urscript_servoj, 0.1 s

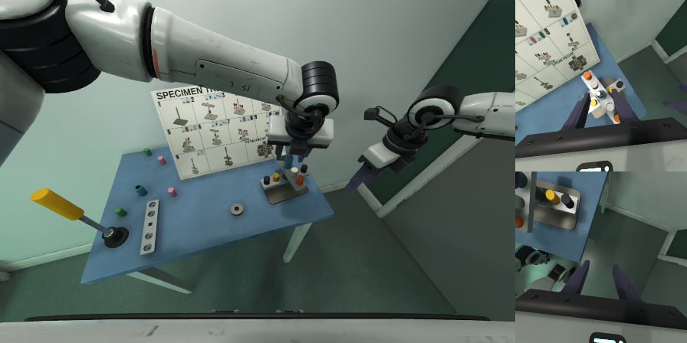R joints 114 60 -123 109 -85 70 19, 450 -302 892, 8 4 -100, 44 -90 0, 56. L joints 112 -4 -110 86 -91 68 85, 501 -93 957, 41 -4 -91, -11 -99 0, 52. Torso joints 343. Base. Head 0 50. Camera 147 0 1308, 65 0 -76, 0 -100 0
servoj([1.9812, 1.0526, -2.1442, 1.9091, -1.4831, 1.2229, 0.3337]) # right
rq_move(144) # right
servoj([1.9560, -0.0710, -1.9149, 1.4997, -1.5875, 1.1845, 1.4770]) # left
rq_move(152) # left
set_torso([0.343])
set_base([0.000, 0.000, 0.0000])
set_head([-0.0014, 0.8697])

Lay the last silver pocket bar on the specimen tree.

servoj([1.9813, 1.0515, -2.1440, 1.9093, -1.4831, 1.2233, 0.3349]) # right
servoj([1.9653, -0.0180, -1.8666, 1.5267, -1.4865, 1.2424, 1.4156]) # left
